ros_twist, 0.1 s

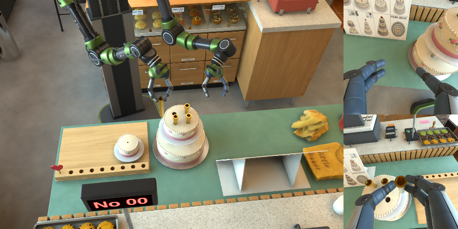R 657 41 1168, 69 -21 -69, -28 -96 1, 16, tips 0 -18 145, 12 18 146, -12 14 147. L 602 352 1017, 65 -17 -74, -26 -97 0, 64, tips 0 41 146, 12 -40 147, -12 -40 147. Base. Camera 1521 -235 2169, -59 22 -78, 36 93 -1

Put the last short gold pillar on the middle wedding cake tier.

right_twist: {linear: {x: -0.001, y: 0.146, z: -0.016}, angular: {x: 0.02, y: -0.01, z: 0.15}}
right_gripper: {position: 0.002}
right_thumb: {thumb_x: 0.000, thumb_y: 0.000, thumb_z: 0.000}
right_index: {index_x: 0.000, index_y: 0.000, index_z: 0.000}
right_middle: {middle_x: 0.000, middle_y: 0.000, middle_z: 0.000}
left_twist: {linear: {x: 0.000, y: 0.000, z: 0.000}, angular: {x: 0.00, y: 0.00, z: 0.00}}
left_gripper: {position: 0.064}
left_thumb: {thumb_x: 0.000, thumb_y: 0.000, thumb_z: 0.000}
left_index: {index_x: 0.000, index_y: 0.000, index_z: 0.000}
left_middle: {middle_x: 0.000, middle_y: 0.000, middle_z: 0.000}
cmd_vel: {linear: {x: 0.000, y: 0.000}, angular: {z: 0.00}}
